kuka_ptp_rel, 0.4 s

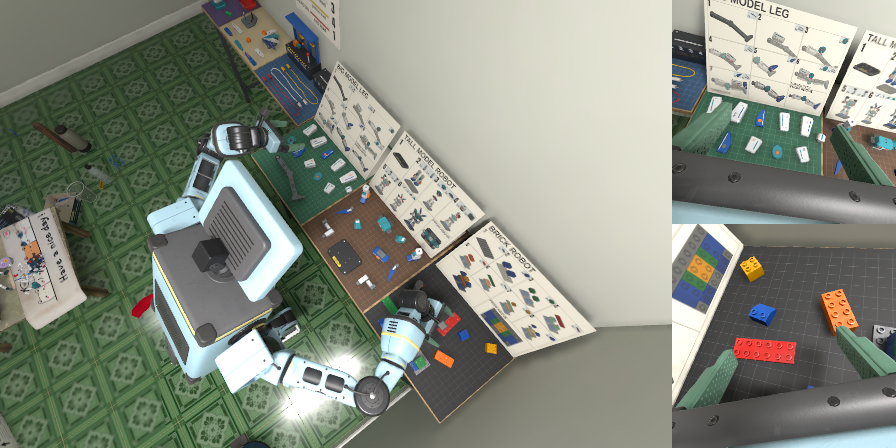R joints 128 59 -106 90 -133 89 104, 605 -537 67, 27 -68 -69, -93 -37 1, 110. L joints 108 52 -33 122 -124 102 46, 555 301 322, 82 -1 -58, -1 -100 0, 110. Torso joints 328. Base. Camera 313 -361 1223, 18 30 -94, 81 -58 -4

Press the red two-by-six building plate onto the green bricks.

R: PTP_REL {A1 -3.24, A2 -12.20, A3 1.98, A4 -21.26, A5 4.19, A6 3.21, A7 2.71}
L: PTP_REL {A1 0.01, A2 0.01, A3 0.02, A4 0.05, A5 0.02, A6 0.03, A7 0.03}
